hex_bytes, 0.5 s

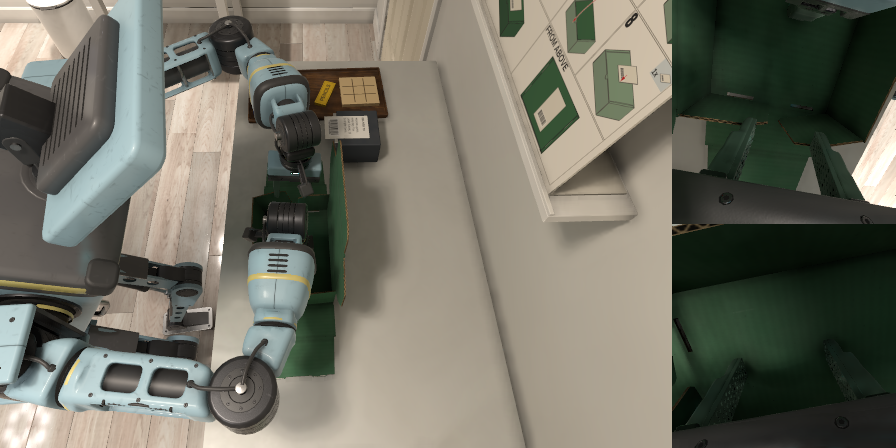R -66 884 380, 1 100 0, -11 0 99, 76. L -79 813 535, -13 99 -1, -99 -13 -6, 54. Base. Camera 898, 3 87 48, 100 -3 0

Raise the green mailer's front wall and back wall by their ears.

8008008008008008004EE7E27C989A971801809BB3800800800
